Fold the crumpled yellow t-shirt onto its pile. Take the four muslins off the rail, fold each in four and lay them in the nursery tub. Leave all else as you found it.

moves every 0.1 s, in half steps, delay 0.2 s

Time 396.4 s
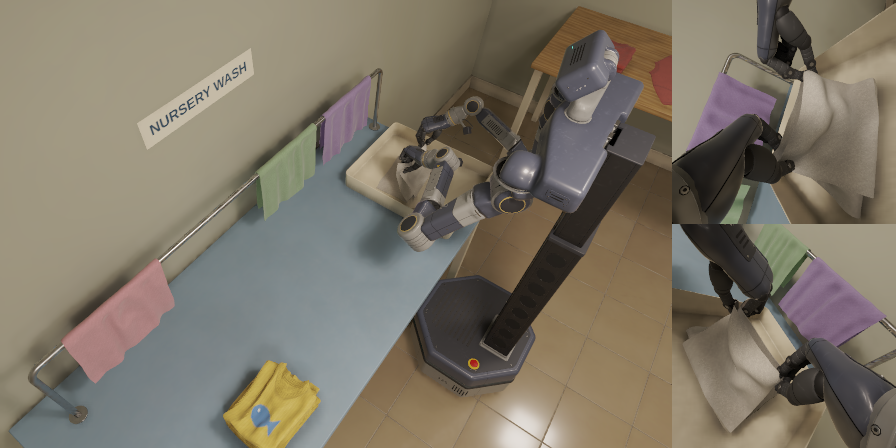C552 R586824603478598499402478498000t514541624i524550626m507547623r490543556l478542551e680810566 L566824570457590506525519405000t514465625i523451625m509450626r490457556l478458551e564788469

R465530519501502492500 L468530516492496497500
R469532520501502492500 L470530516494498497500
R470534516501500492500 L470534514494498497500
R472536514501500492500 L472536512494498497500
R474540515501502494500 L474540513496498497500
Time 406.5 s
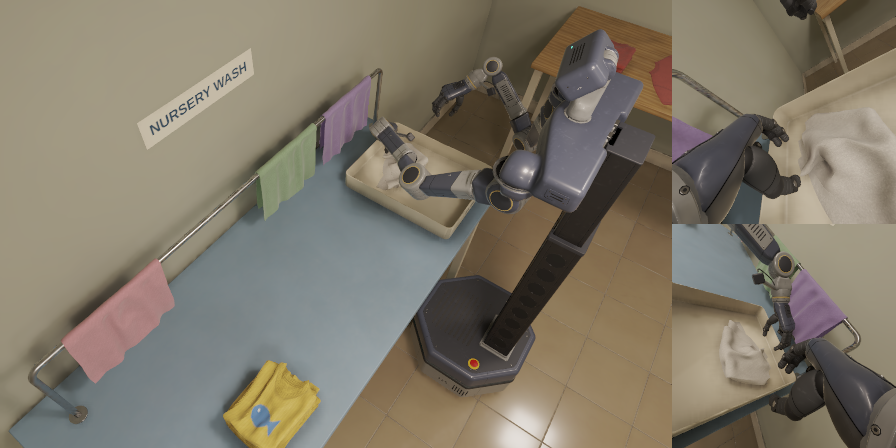C552 R607801622483598497403482483041t515519624i523575625m506575625r490540566l478539560e682802587 L557831609504599513471514405054t515488624i523419625m506419625r490460566l479461559e566773505

hold
R500498498 L500514500
L501532504
L501538504
L499536504
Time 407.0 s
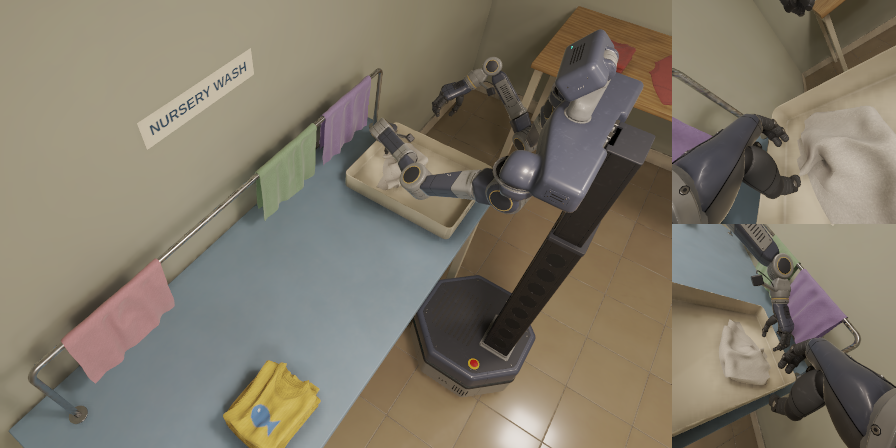C552 R607801622483598497403482483041t515519624i523575625m506575625r490540566l478539560e682802588 L557834610504599513471514405054t515488624i523419625m506419625r490460566l479461559e568774507

L502536500
L502536498
L501536496
L501532496
L503518496
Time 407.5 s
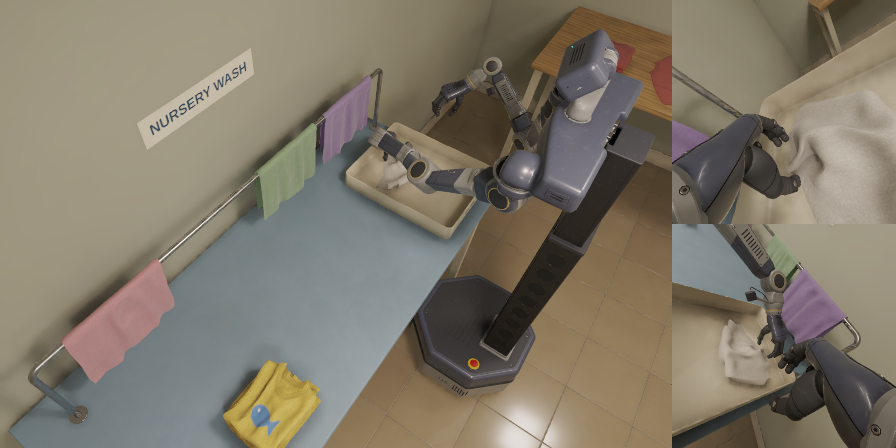C552 R607801622483598497403482483041t515519624i523575625m506575625r490540566l478539560e682802588 L557845611504599513471514405054t515488624i523419625m506419625r490460566l479461559e575774514

hold
hold
Lt500495500i500504500m500504500
Li500505500m500505500
Lt500495500i500505500m500505500
L503498494t500496500i500505500m500505500
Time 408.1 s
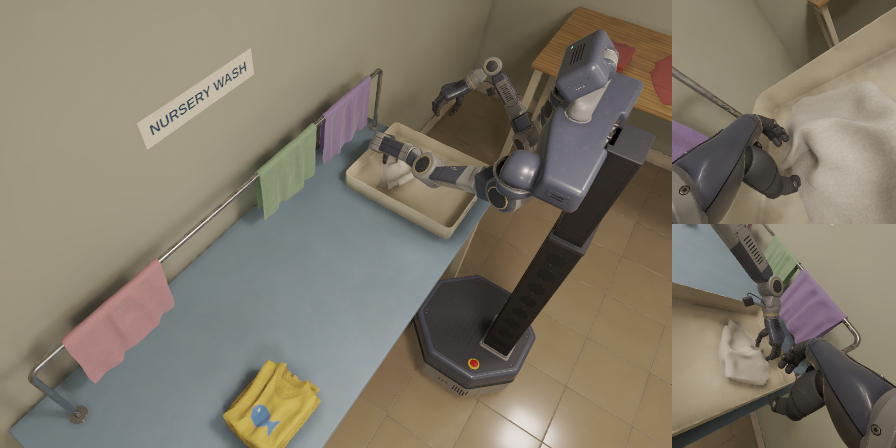C552 R607801622483598497403482483041t515519624i523575625m506575625r490540566l478539560e682802588 L557848611504599513471514405050t515486624i523421625m506421625r490460566l479461559e577773517

Lt500496500i500505500m500505500
Lt500496500i500505500m500505500
Lt500496500i500505500m500505500
Lt500496500i500505500m500505500
Lt500496500i500505500m500505500
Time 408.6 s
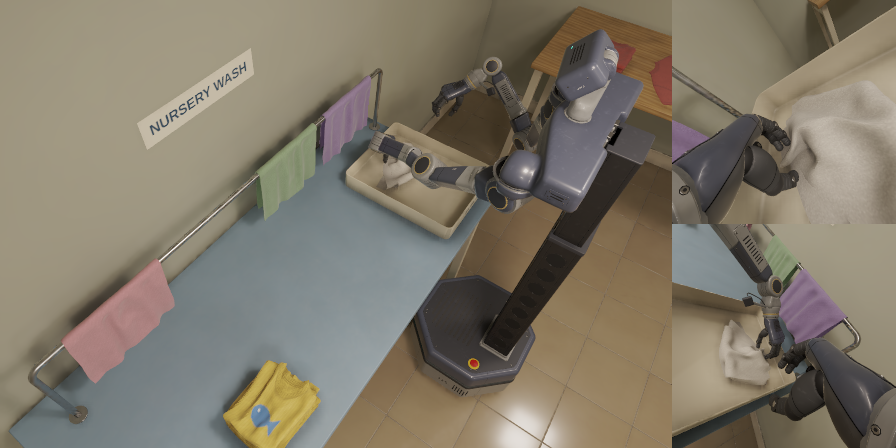C552 R607801622483598497403482483041t515519624i523575625m506575625r490540566l478539560e682802588 L557848611504599513471514405036t515480624i523429625m506429625r490460566l479461559e577773516

Lt500496500i500505500m500505500
Lt500495500i500505500m500505500
Lt500495500i500505500m500505500
Lt500495500i500505500m500505500
Lt500495500i500505500m500505500
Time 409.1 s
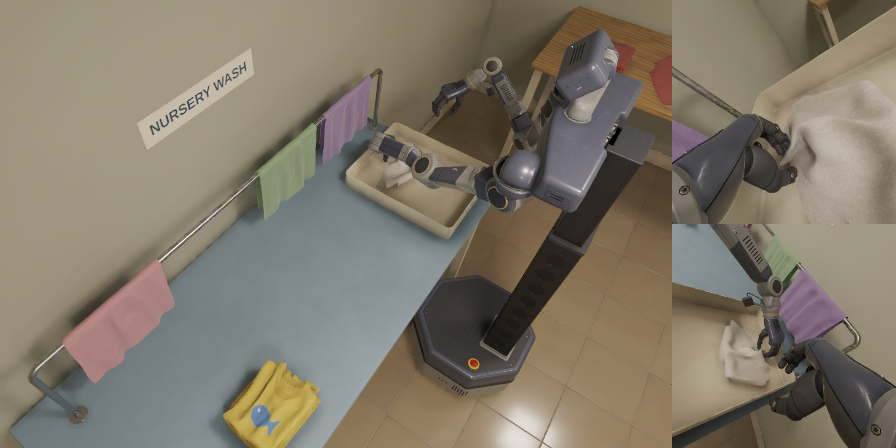C552 R607801622483598497403482483041t515519624i523575625m506575625r490540566l478539560e682802588 L557848611504599513471514405022t515474624i523437626m506437625r490460566l479461559e577773516

Lt500495500i500506500m500505500
Lt500495500i500506500m500505500
Lt500495500i500506500m500505500
Lt500495500i500506500m500505500
Lt500495500i500506499m500505500
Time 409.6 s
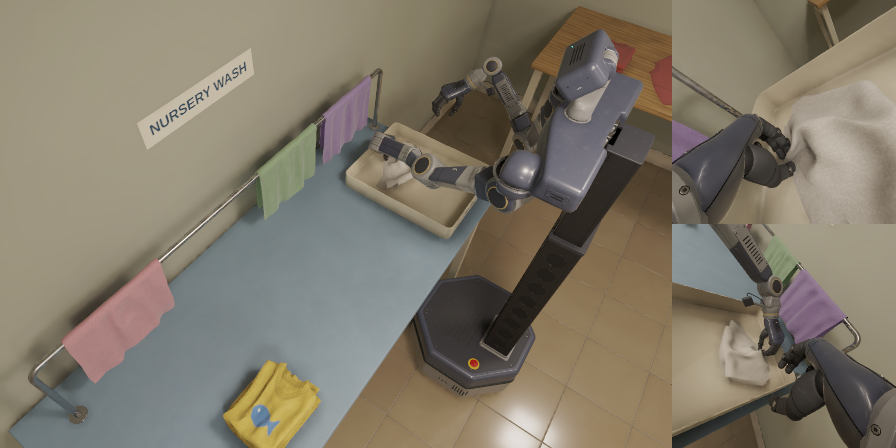C552 R607801622483598497403482483041t515519624i523575625m506575625r490540566l478539560e682802588 L557848611504599513471514405006t515466624i524445626m506445625r490460566l479461559e577773516

Lt500495500i500506499m500505500
Lt500493499m500505499
Lt500494498m500504498
Lt501487496i498506498m499507497r500500498l500500499
Lt502481494i497508497m499509495r500500497l500500497
